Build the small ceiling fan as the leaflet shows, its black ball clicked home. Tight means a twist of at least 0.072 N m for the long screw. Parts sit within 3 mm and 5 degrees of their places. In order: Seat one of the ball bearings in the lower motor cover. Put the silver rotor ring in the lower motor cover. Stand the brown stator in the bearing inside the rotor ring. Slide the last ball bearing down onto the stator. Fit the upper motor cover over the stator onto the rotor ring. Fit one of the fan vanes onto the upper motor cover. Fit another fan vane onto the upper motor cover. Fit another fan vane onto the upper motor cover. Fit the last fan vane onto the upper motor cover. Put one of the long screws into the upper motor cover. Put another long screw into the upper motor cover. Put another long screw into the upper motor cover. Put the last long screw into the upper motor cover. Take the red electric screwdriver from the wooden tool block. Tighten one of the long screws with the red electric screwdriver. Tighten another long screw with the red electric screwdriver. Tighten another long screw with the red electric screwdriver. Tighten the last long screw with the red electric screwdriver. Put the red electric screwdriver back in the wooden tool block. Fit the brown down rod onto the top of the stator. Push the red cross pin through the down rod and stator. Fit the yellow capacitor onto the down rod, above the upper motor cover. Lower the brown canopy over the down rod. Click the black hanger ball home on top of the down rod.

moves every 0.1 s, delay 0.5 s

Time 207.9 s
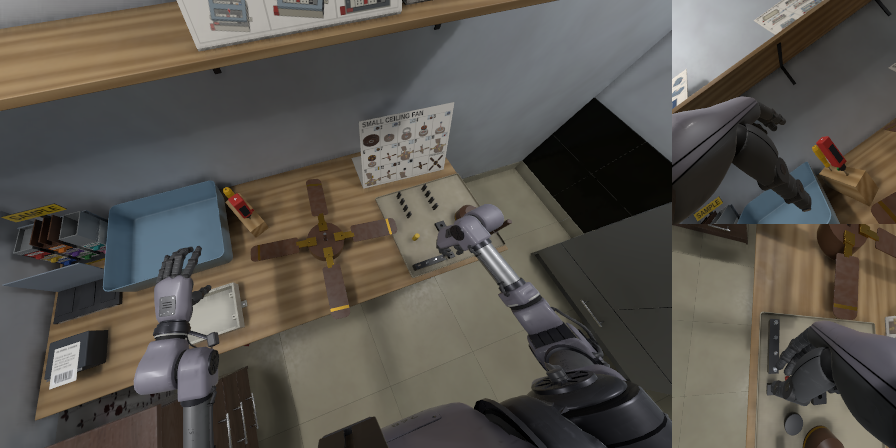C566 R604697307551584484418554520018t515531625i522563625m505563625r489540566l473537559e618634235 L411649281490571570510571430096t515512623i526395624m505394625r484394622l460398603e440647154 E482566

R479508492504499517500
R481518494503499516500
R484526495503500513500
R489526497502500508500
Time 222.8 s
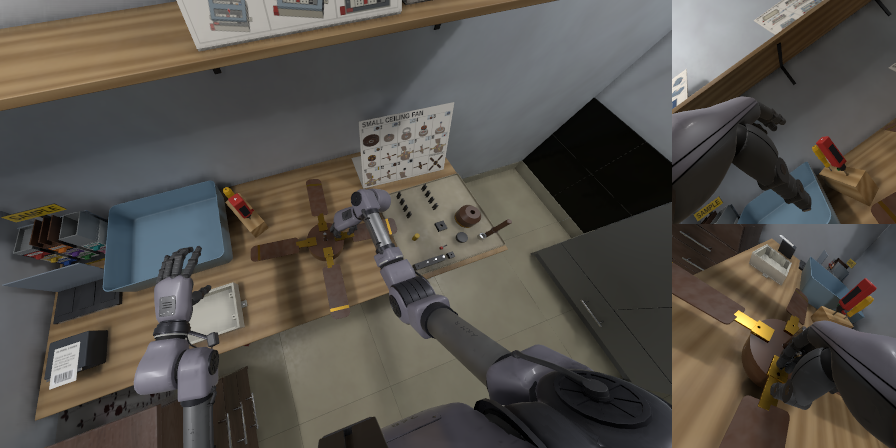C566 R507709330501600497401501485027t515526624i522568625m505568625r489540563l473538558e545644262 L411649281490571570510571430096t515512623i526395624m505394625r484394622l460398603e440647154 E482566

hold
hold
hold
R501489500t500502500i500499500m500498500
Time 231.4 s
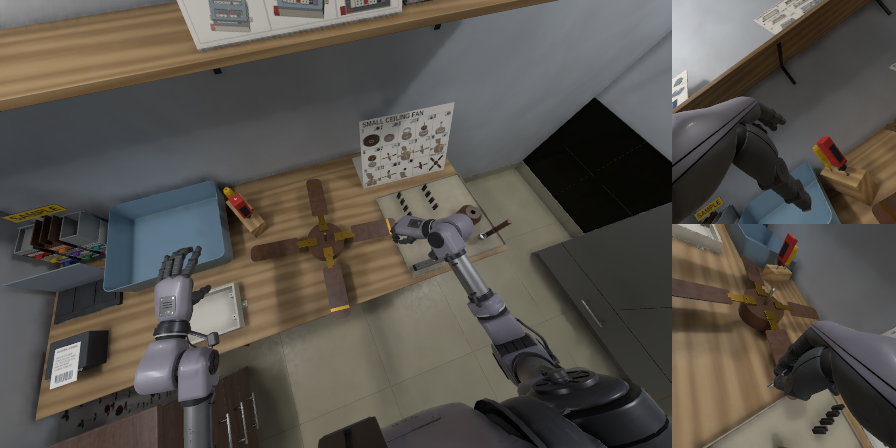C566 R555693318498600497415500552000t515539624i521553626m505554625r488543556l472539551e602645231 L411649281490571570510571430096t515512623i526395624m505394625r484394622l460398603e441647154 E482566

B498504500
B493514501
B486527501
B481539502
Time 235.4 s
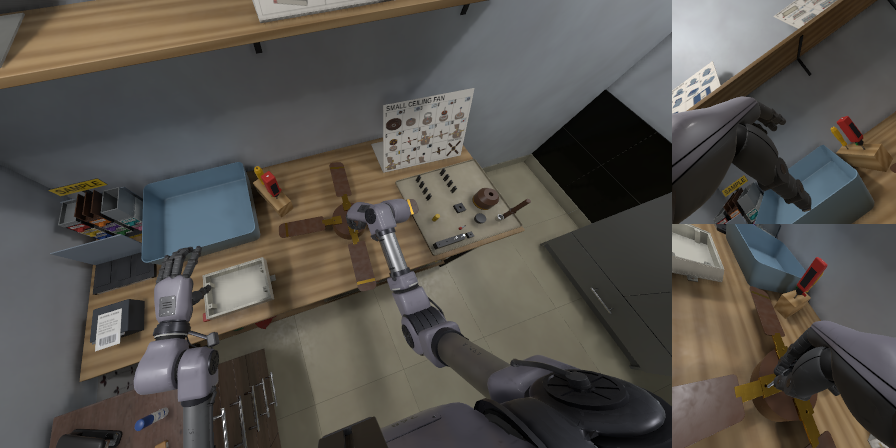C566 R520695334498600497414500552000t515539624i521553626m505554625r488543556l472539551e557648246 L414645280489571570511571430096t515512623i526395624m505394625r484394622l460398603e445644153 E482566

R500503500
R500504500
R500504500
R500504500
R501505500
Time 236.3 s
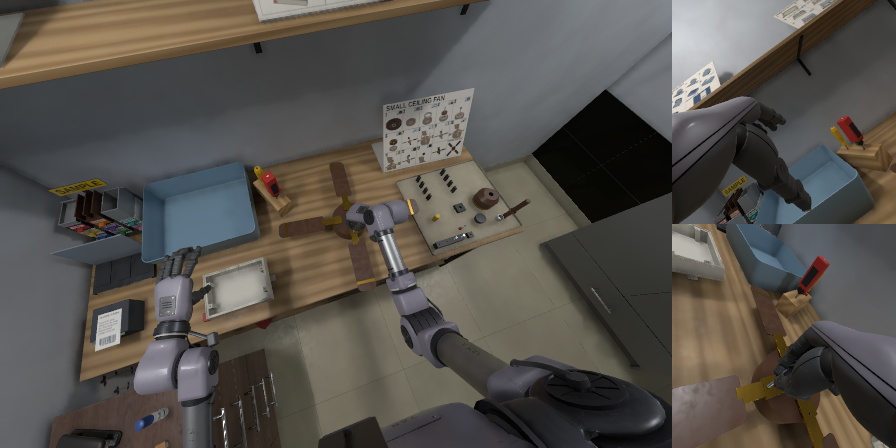C566 R519697333498600497414500552000t515539624i521553626m505554625r488543556l472539551e556648246 L414645280489571570511571430096t515512623i526395624m505394625r484394622l460398603e445644153 E482566

hold
hold
hold
hold
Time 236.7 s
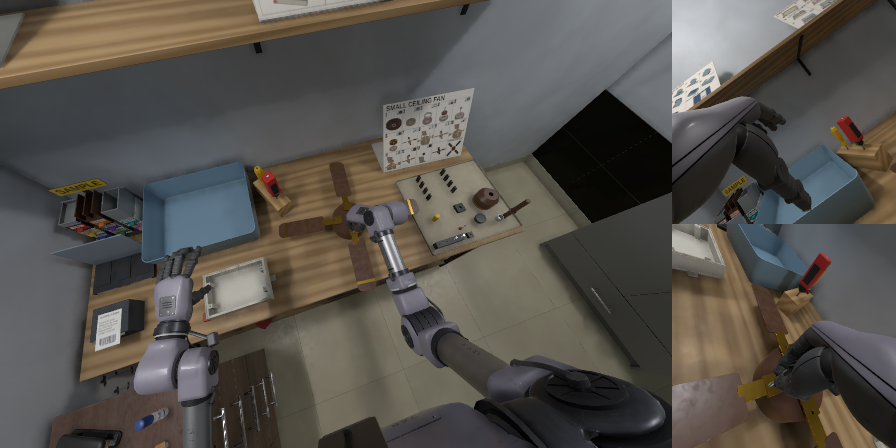C566 R520699333498600497414500552000t515539624i521553626m505554625r488543556l472539551e557648246 L414645280489571570511571430096t515512623i526395624m505394625r484394622l460398603e445644153 E482566

hold
R500503499
R501506499t502509498i500497499
R501508499
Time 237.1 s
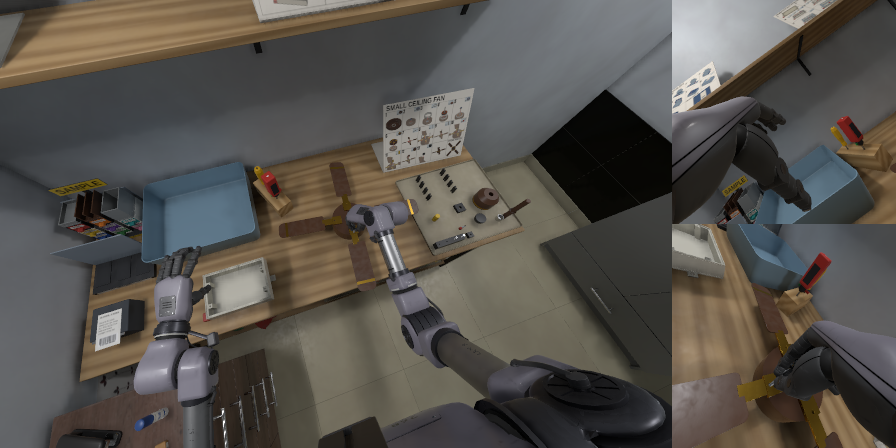C566 R520699333498600497414500552000t514538624i521552625m505554625r488543556l472540551e557648246 L414645280489571570511571430096t515512623i526395624m505394625r484394622l460398603e445644153 E482566

R501509500
R500508500
R500507500
R500505500
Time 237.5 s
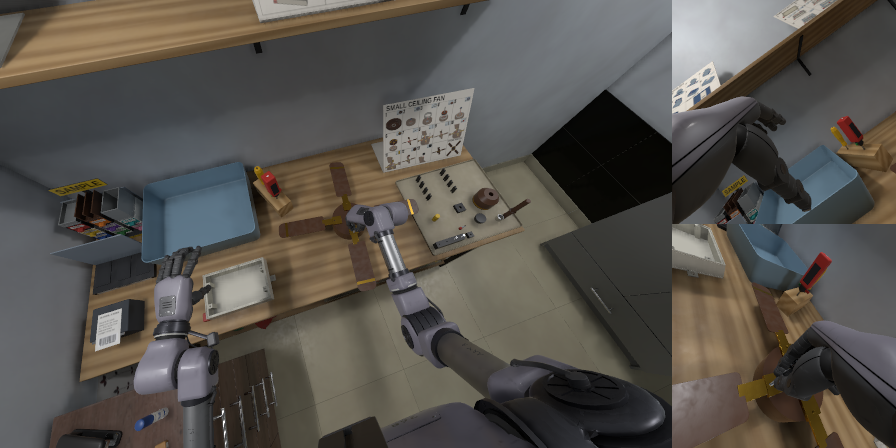C566 R520700333498600497414500552000t514538624i521552625m505554625r488543556l472540551e557649246 L414645280489571570511571430096t515512623i526395624m505394625r484394622l460398603e445644153 E482566

R500503500501501500500
hold
R500500499500500500500
R500500500
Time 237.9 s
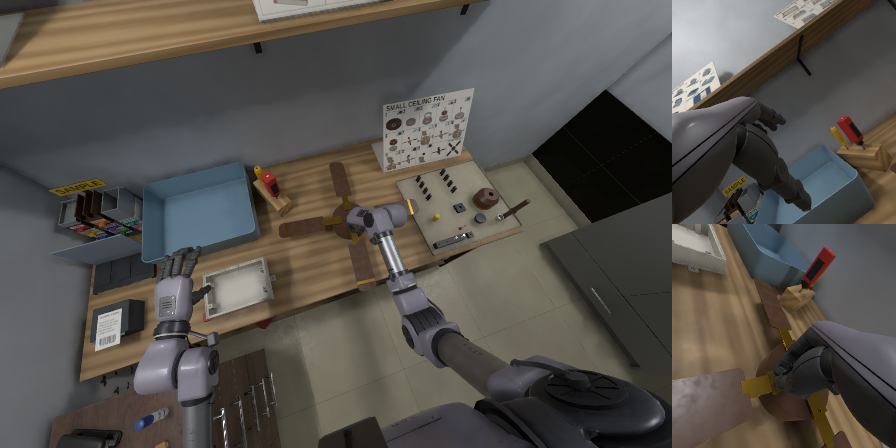C566 R520703333498600497414500552000t515539625i521553626m505554625r488543556l472540551e557649246 L414645280489571570511571430096t515512623i526395624m505394625r484394622l460398603e445644153 E482566

hold
hold
Rt501508497
Rt500504499i500498499m500498499
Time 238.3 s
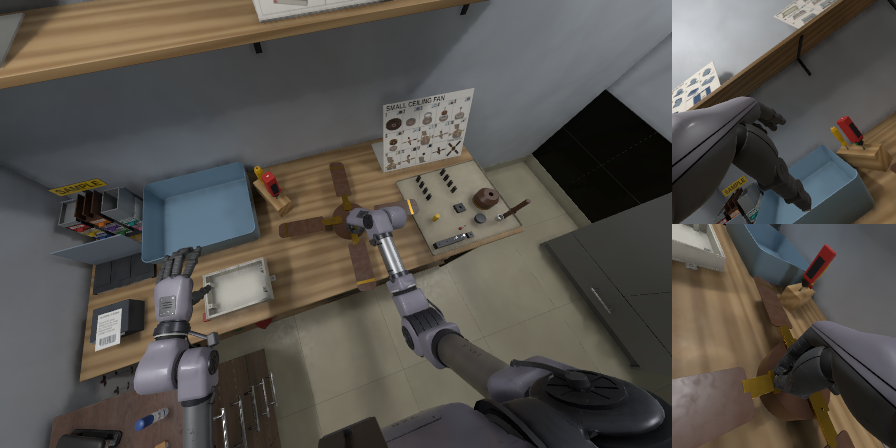C566 R520705333498600498415500552000t515539625i521553626m505554625r488543556l472540551e557649245 L414645280489571570511571430096t515512623i526395624m505394625r484394622l460398603e445644153 E482566

Rt500499500i500501500m500501500
hold
Ri500501500m500501500
Rt500499500i500501500
Ri500502500m500501500
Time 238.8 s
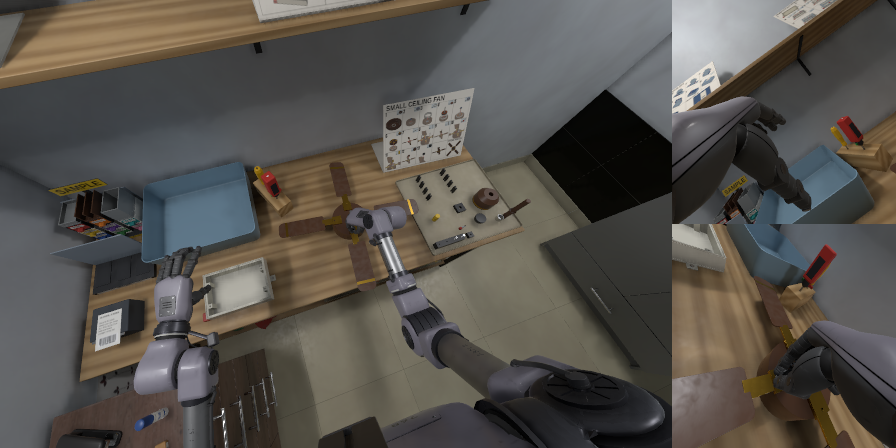C566 R520705333498600497415500552000t515539625i521553626m505554625r488543556l472540551e557649245 L414645280489571570511571430096t515512623i526395624m505394625r484394622l460398603e445644153 E482566

Rt500495500i501506500m500505500r500500501l500500501
Rt501493500i501512500m500510500r500498505l500499504
Rt501495499i501512499m500510499r500497507
Ri501509499m500508499r500498507l500499504
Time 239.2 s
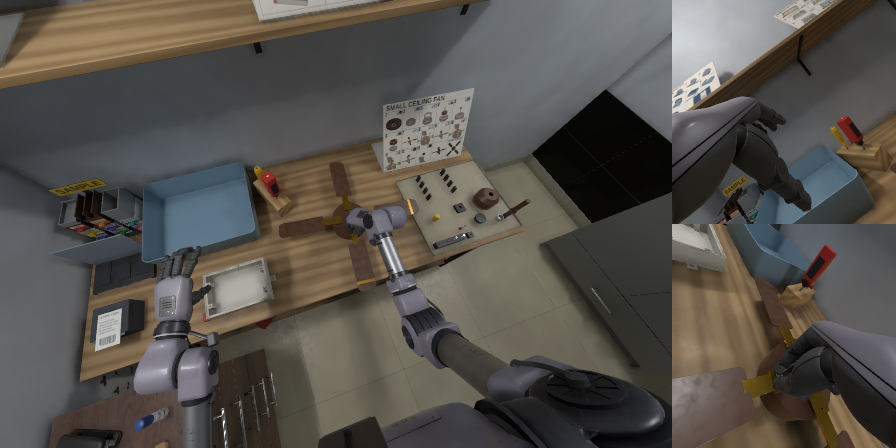C566 R520705333498600497415500552003t514537625i521554626m505556625r488543556l472540551e557649245 L414645280489571570511571430096t515512623i526395624m505394625r484394622l460398603e445644153 E482566

Ri500501500m500501500r500499505l500499504
Ri500497500m500498500l500499504
Ri500496501m500497501l500499503
Rm500498500r500500501l500499502
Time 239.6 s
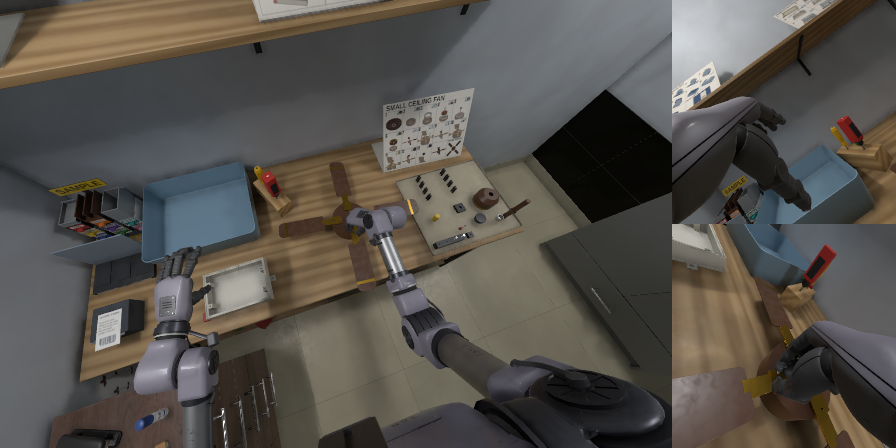C566 R520705333498600497415500552016t515531625i522562626m505563625r488542559l472540553e557649245 L414645280489571570511571430096t515512623i526395624m505394625r484394622l460398603e445644153 E482566

Ri500499500m500498500
hold
Rm500499500
hold
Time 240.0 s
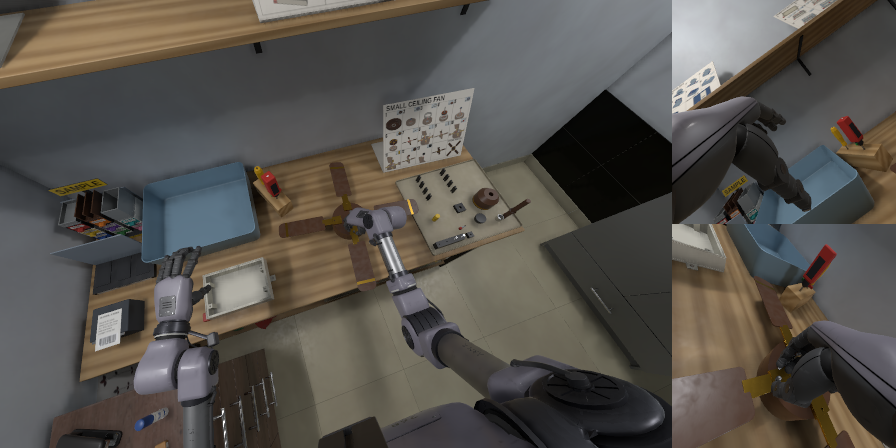C566 R520705333498600497415500552020t515531624i522565625m505566625r489540565l473538558e557649245 L414645280489571570511571430096t515512623i526395624m505394625r484394622l460398603e445644153 E482566

hold
R502488500
R507478500
R524481500
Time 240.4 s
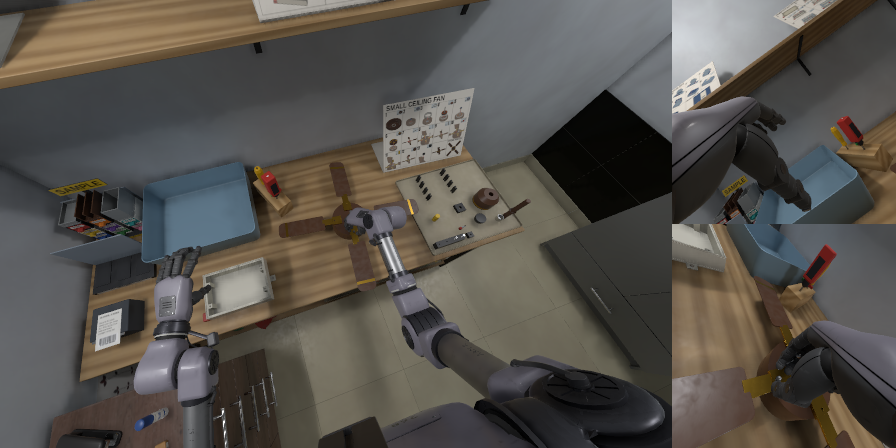C566 R520705333498600497415500552018t515530624i522564625m505564625r489540566l473538559e557649245 L414645280489571570511571430096t515512623i526395624m505394625r484394622l460398603e445644153 E482566

R541490499
R552497498
R554500498
R553501498
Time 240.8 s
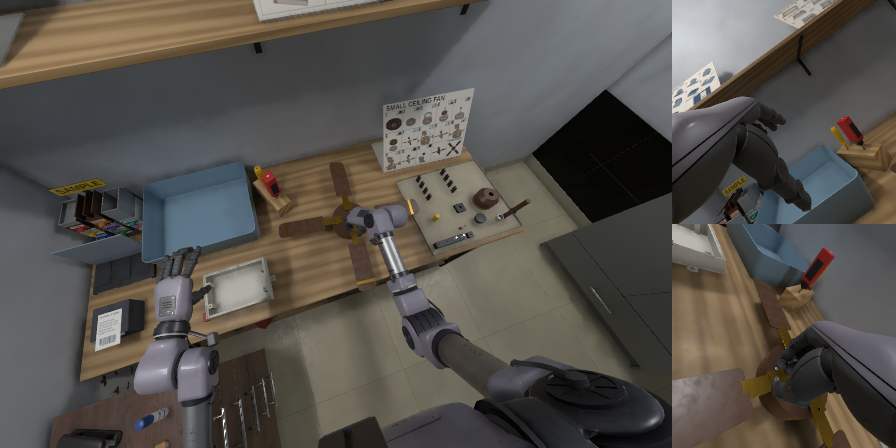C566 R520701333498600498415500552018t515530624i522564625m505563625r489540566l473538559e557649245 L414645280489571570511571430096t515512623i526395624m505394625r484394622l460398603e445644153 E482566

R554501498
R554501498
R554501498
R553501498
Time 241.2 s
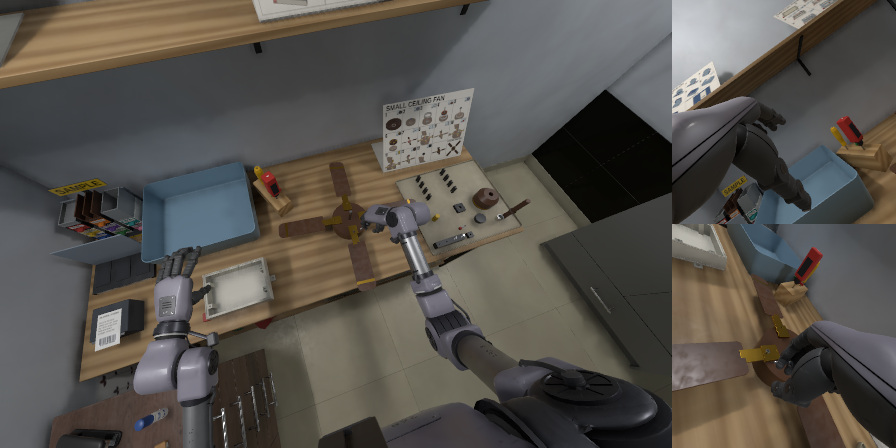C566 R538697333498600498415500552018t515530624i522564625m505563625r489540566l473538559e572649244 L414645280490571570511571430096t515512623i526395624m505394625r484394622l460398603e445643153 E482566

R554502498
R553501498
R554501498
R553501499
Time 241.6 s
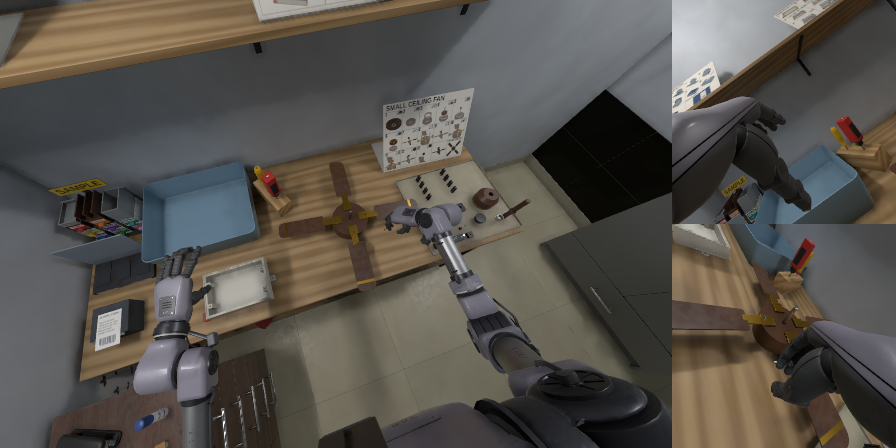C566 R561698332498600498415500552018t515530624i522564625m505563625r489540566l473538559e595644244 L414645280490571570511571430096t515512623i526395624m505394625r484394622l460398603e445643153 E482566

R553502498
R554502498
R553503498
R551507498
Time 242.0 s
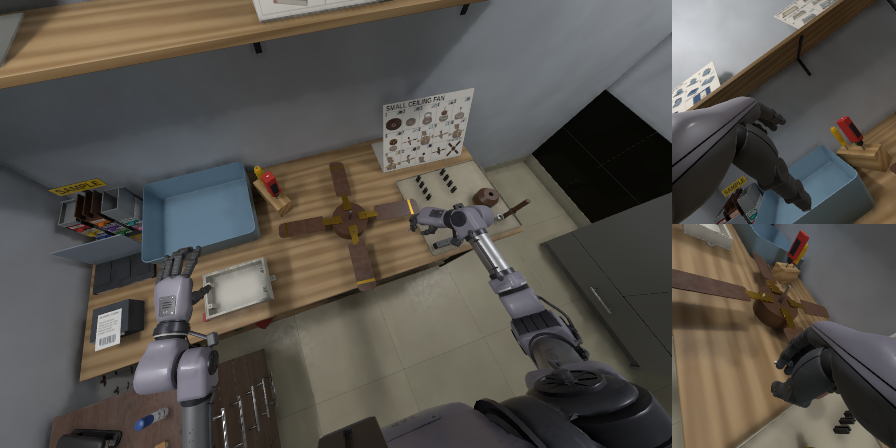C566 R585698331498600497415500552018t515530624i522564625m505563625r489540566l473538559e615634244 L414645280490571570511571430096t515512623i526395624m505394625r484394622l460398603e445643153 E482566

R546512498
R531516499
R516518500
R506513500499499499500
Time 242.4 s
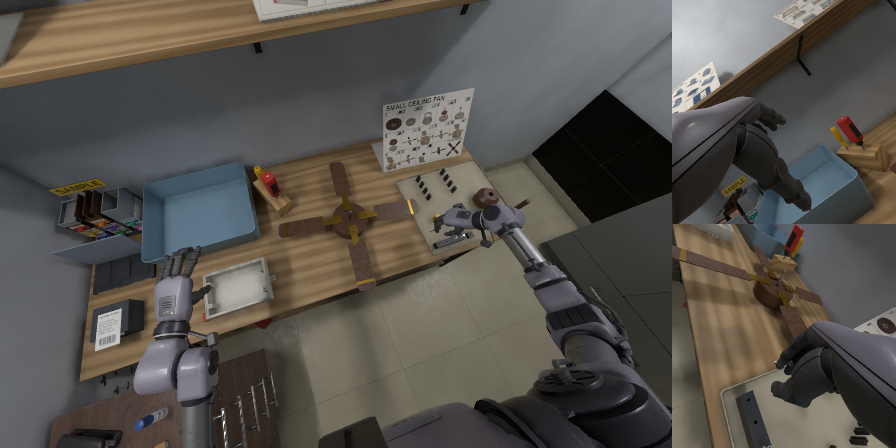C566 R608699331498600498415500552018t515530624i522564625m505563625r489540566l473538559e626622246 L414645280490571570511571430096t515512623i526395624m505394625r484394622l460398603e445643153 E482566

hold
hold
hold
hold
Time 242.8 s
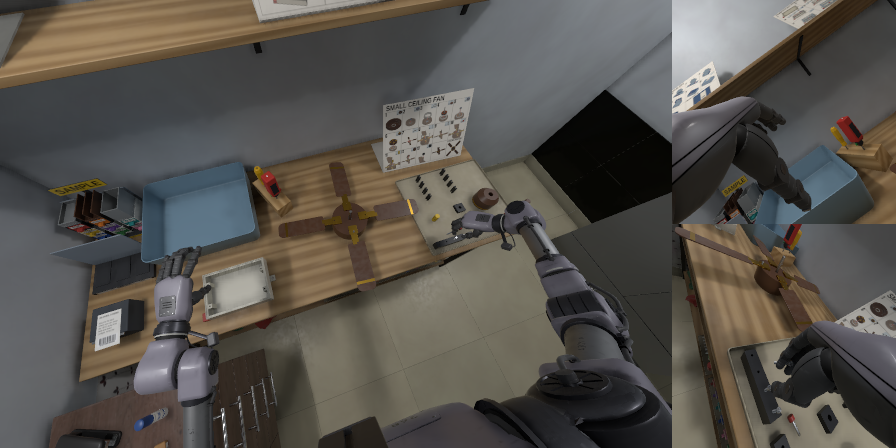C566 R625705331497600498415499552018t515530624i522564625m505563625r489540566l473538559e626620253 L414645280489571570511571430096t515512623i526395624m505394625r484394622l460398603e445644153 E482566

R499506500
R500513500
R499515500
R499512500
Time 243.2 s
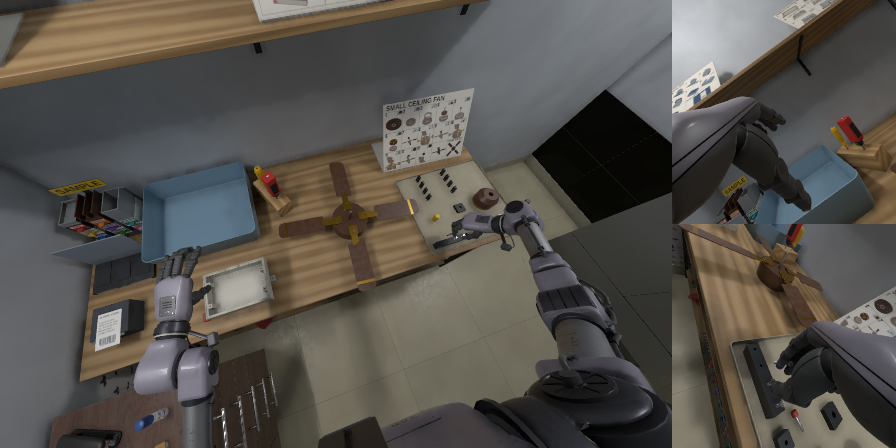C566 R625707331498600497414500551018t515530624i522564625m505563625r489540566l473538559e623621256 L414645280489571570511571430096t515512623i526395624m505394625r484394622l460398603e445644153 E482566

R500508500
hold
hold
hold
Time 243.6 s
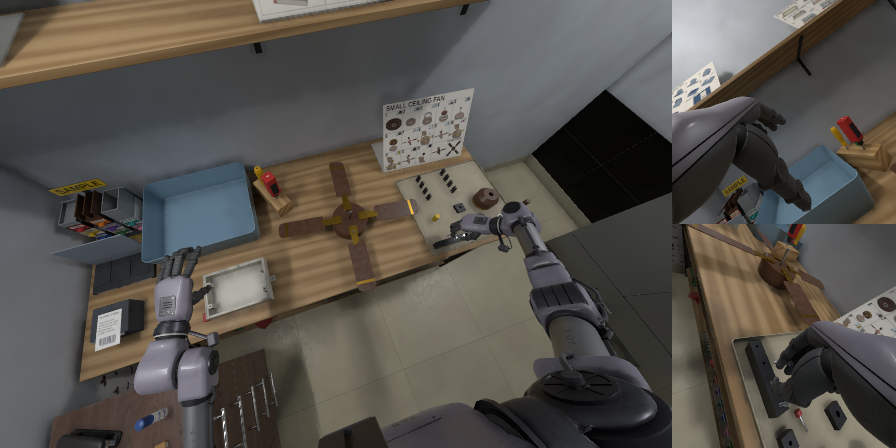C566 R625710330498600497414500552018t515530624i522564625m505563625r489540566l473538559e621622257 L414645280489571570511571430096t515512623i526395624m505394625r484394622l460398603e445644153 E482566

Ri500499500m500499500
Rt500503500i500496500m500495500
hold
Rt500503500i500496500m500495500
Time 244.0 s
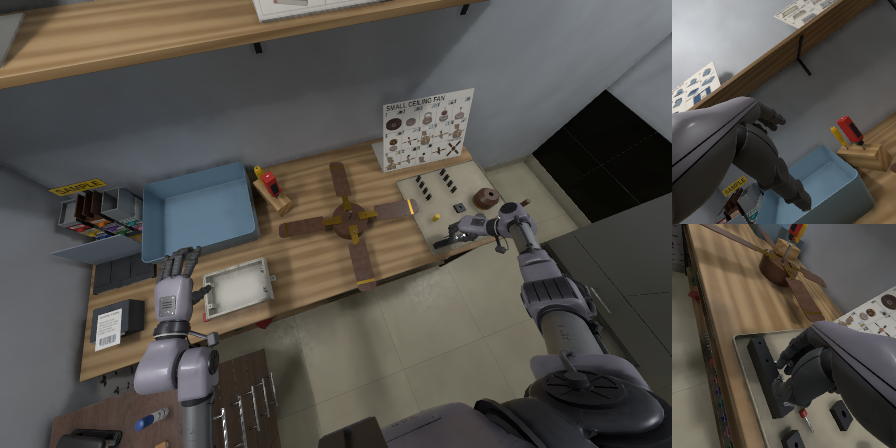C566 R625713331498600497414500551018t515530624i522564625m505563625r489540566l473538559e618623261 L414645280489571570511571430096t515512623i526395624m505394625r484394622l460398603e445644153 E482566

Rt500503500i500495500m500495500
Rt500503500m500495500
Rt500503500i500495500m500495500
Rt500503500i500495500m500495500
Rt500503500i500495500
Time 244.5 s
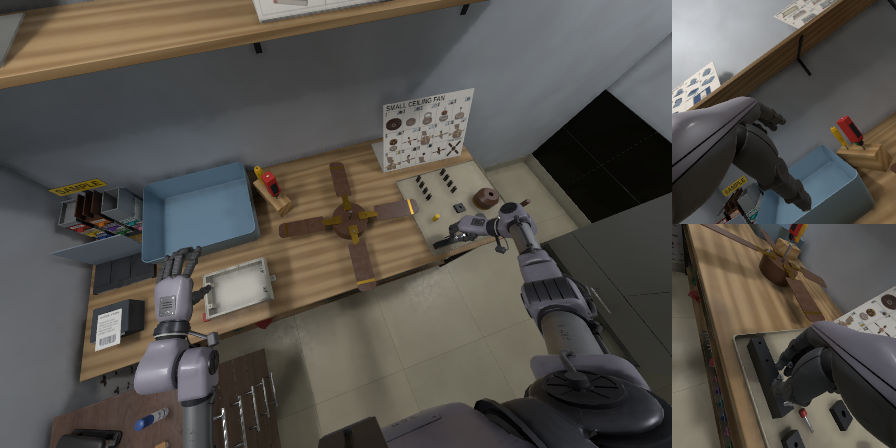C566 R625713331498600497414500551013t515532624i522561625m505560625r489540566l473538559e618623260 L414645280489571570511571430096t515512623i526395624m505394625r484394622l460398603e445644153 E482566

Rt500502499i500499499m500499499
Rt501507498i500498498m500498498r500500498l500500498
Rt501509497r500500497
Ri500497499m500496499l500500497
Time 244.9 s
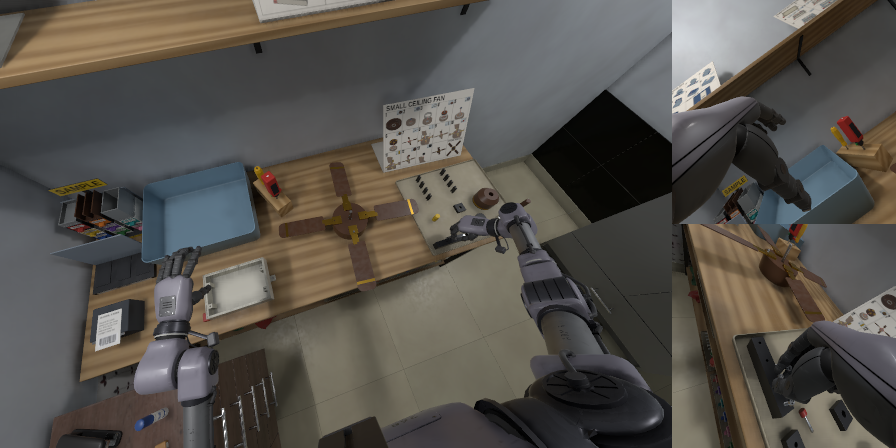C566 R625713330498600497414500551005t515536624i521556625m505554625r489540566l473538559e618623260 L414645280489571570511571430096t515512623i526395624m505394625r484394622l460398603e445644153 E482566

Ri500496499m500496498r500500497
Rt500506498r500500497l500500498
Ri500495498l500500498
Rr500500497l500500498
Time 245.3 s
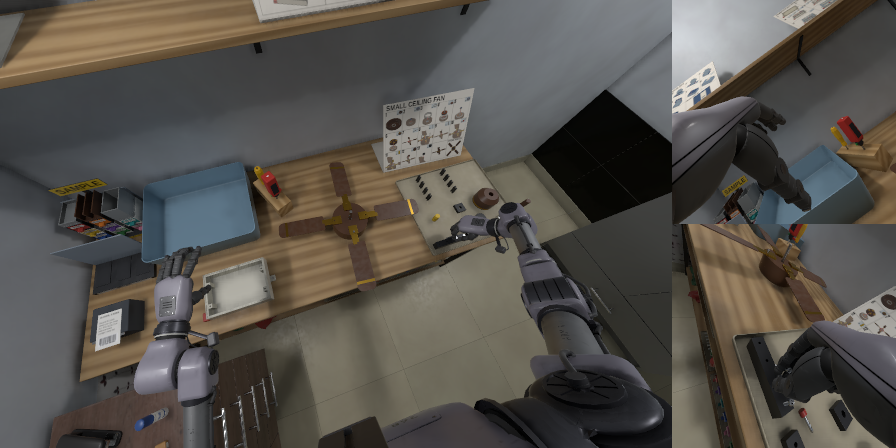C566 R625713331498600497414500551002t515536624i521554625m505552625r489540566l473538559e618623260 L414645280489571570511571430096t515512623i526395624m505394625r484394622l460398603e445644153 E482566

hold
Rm500497499r500501497l500501498
R500496500
R500487500500501500500
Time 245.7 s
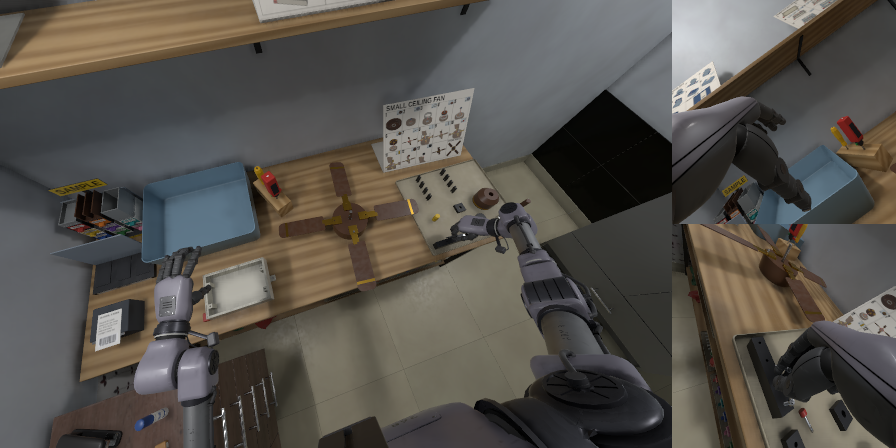C566 R625713331498600497414500551000t516538624i521554625m505552625r489540562l473538556e618623260 L414645280489571570511571430096t515512623i526395624m505394625r484394622l460398603e445644153 E482566

R501479500i500497499r500501499l500501498
R501474500
R500468500
R499462500r500501499l500501499
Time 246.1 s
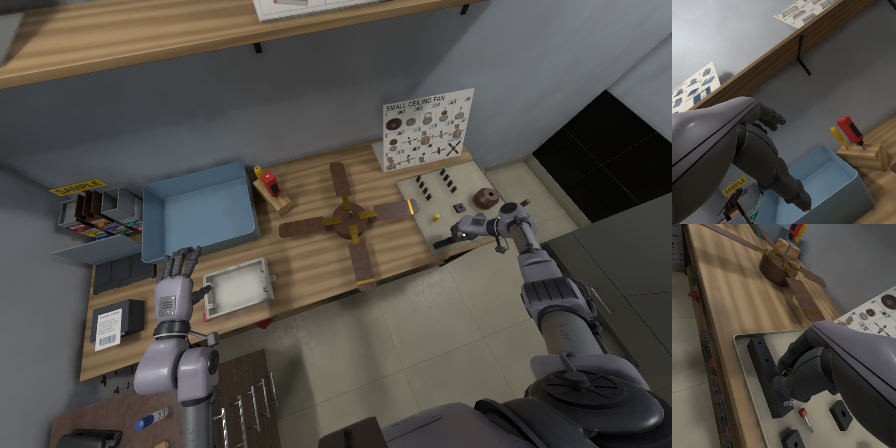C566 R625713331498600497414500551000t515538624i521553625m505552625r489540559l473538554e618623260 L414645280489571570511571430096t515512623i526395624m505394625r484394622l460398603e445644153 E482566

R491463501500499501500
R472475504500497501500
R455487506500496501500
R448494507500496500500
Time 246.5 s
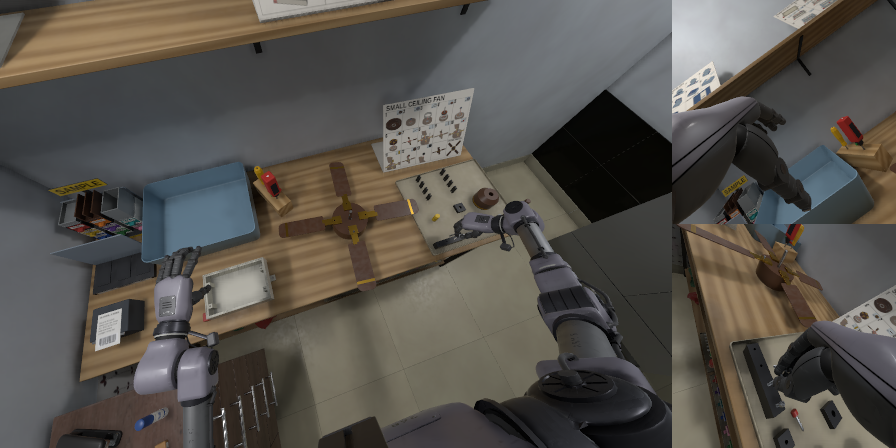C566 R625705331499600497415501552000t515538624i521554625m505552625r488542557l472539552e625620254 L414645280489571570511571430096t515512623i526395624m505394625r484394622l460398603e445644153 E482566

R448498507500496500500
R449499508500496501500
R449500507500496501500
R448500507500496500500
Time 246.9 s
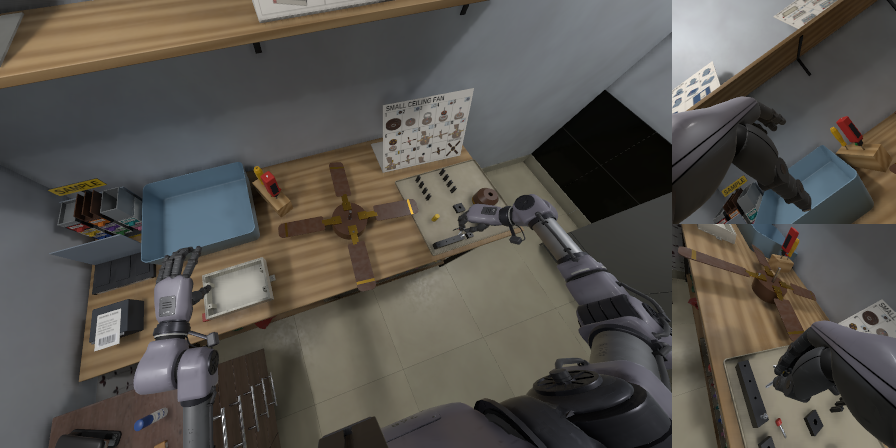C566 R620691331499600497414500551000t515538624i521554625m505552625r488543556l472540551e634612249 L414645280490571570511571430096t515512623i526395624m505394625r484394622l460398603e445643153 E482566

R448500507500496500500
R449500508501496500500
R447500508501496500500
R448500507500496500500
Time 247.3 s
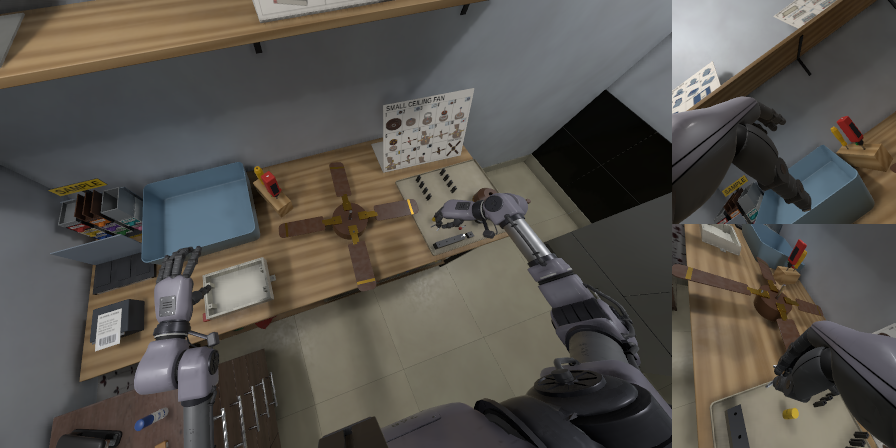C566 R598689334498600497411500545000t515538624i521554625m505552625r488543556l472540551e626621249 L414645280489571570511571430096t515512623i526395624m505394625r484394622l460398603e445644153 E482566

R449500507500496500500
R449500507500496500500
R447500507500495500500
R449500507500495500500
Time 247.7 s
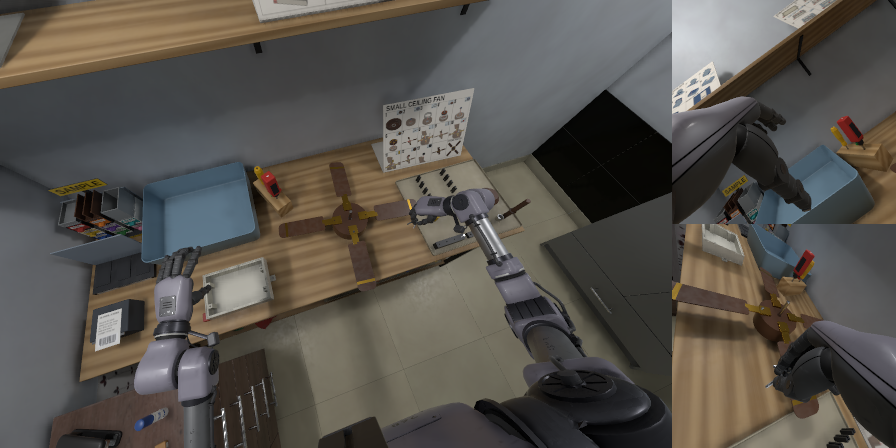C566 R575689337498600497408500540000t515538624i521554625m505552625r488543556l472540551e610634252 L414645280489571570511571430096t515512623i526395624m505394625r484394622l460398603e445644154 E482566

R448500507500496500500
R449499507500496500500
R447500507500496500500
R448500508500496500500
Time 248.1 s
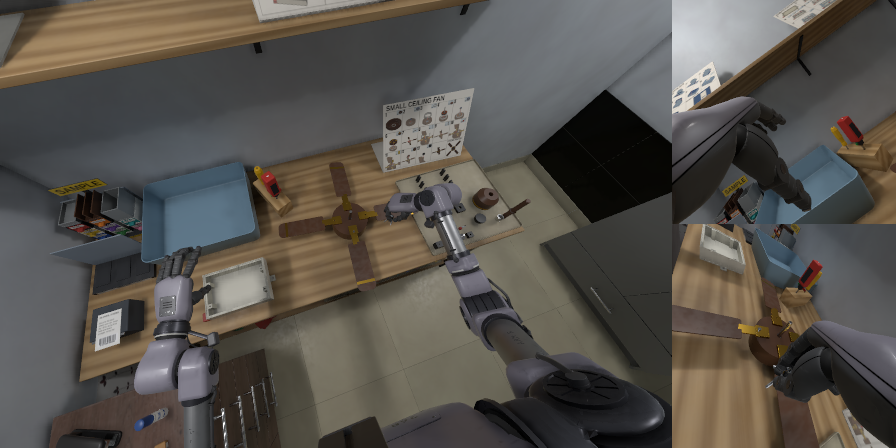C566 R552689340499600497406500534000t515538624i521554625m505552625r488543556l472540551e589642256 L414645280489571570511571430096t515512623i526395624m505394625r484394622l460398603e445644154 E482566

R449502507500496500500
R452505507501496500500
R458509505501497500500
R472513504501498500500
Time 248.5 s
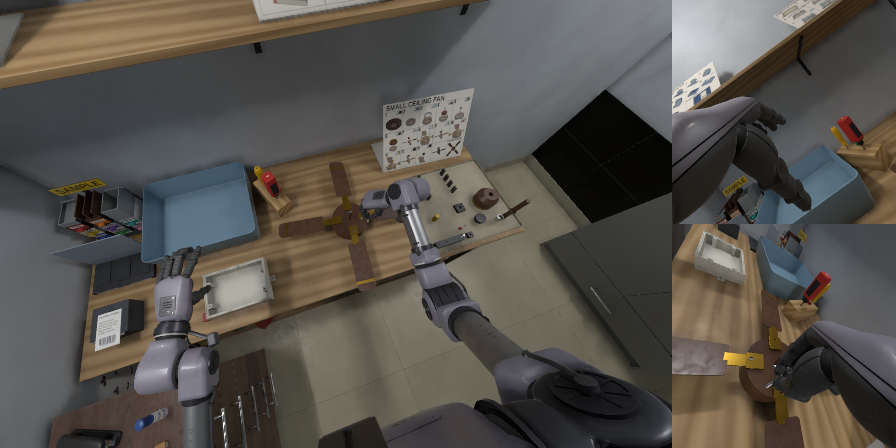C566 R530689342499600496404500528000t515538623i521554625m505552625r488543556l472540551e567643261 L414645280489571570511571430096t515512623i526395624m505394625r484394622l460398603e445644153 E482566

R486513502
R495508501
R499502500500500500500
hold
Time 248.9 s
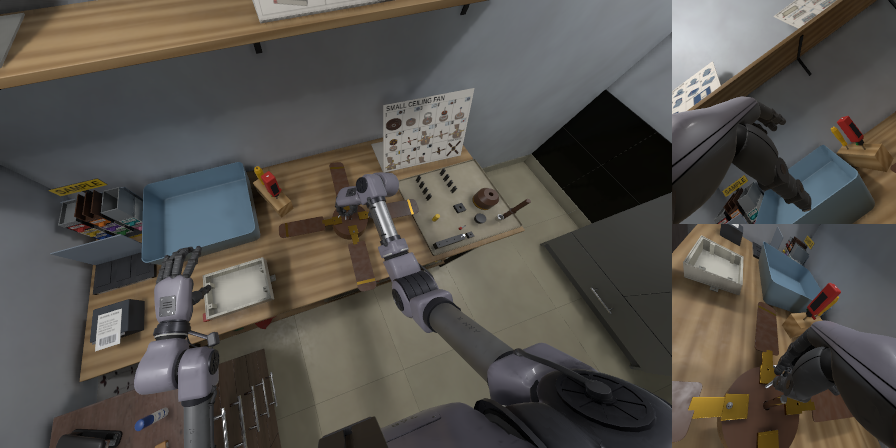C566 R508690345499600496402500522000t515538623i521554625m505552625r488543556l472540551e549638267 L414645280489571570511571430096t515512623i526395624m505394625r484394622l460398603e445644153 E482566

hold
hold
Rt499506498m500496497
R500501500
